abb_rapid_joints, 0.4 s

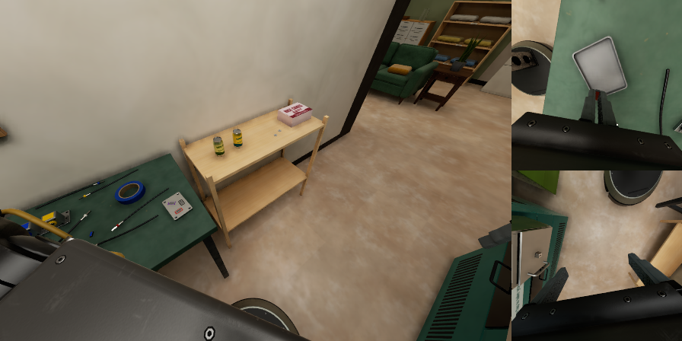R joints -27 126 25 119 -67 24 140, 414 -455 266, 0 0 -100, 0 100 0, 110. L joints 4 119 -106 119 11 0 56, 7 634 59, 0 0 -100, 44 90 0, 7. Torso joints 784. Base. Camera 126 26 630, 65 22 -72, 32 -95 0
T_ROB_R: MoveAbsJ [-27.4,126.3,24.9,118.7,-67.1,24.0,140.1], vmax, fine, tool0;
T_ROB_R: g_MoveTo 110.0;
T_ROB_L: MoveAbsJ [3.6,118.6,-105.9,118.7,10.5,0.4,56.1], vmax, fine, tool0;
T_ROB_L: g_MoveTo 6.8;
Set_torso [783.7];
Set_base [0.0,0.0,0.0];

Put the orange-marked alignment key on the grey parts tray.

T_ROB_R: MoveAbsJ [-27.4,126.3,24.8,118.6,-67.1,23.9,140.0], vmax, fine, tool0;
T_ROB_L: MoveAbsJ [5.7,114.2,-113.2,113.0,15.5,1.9,54.6], vmax, fine, tool0;
T_ROB_L: g_MoveTo 0.0;
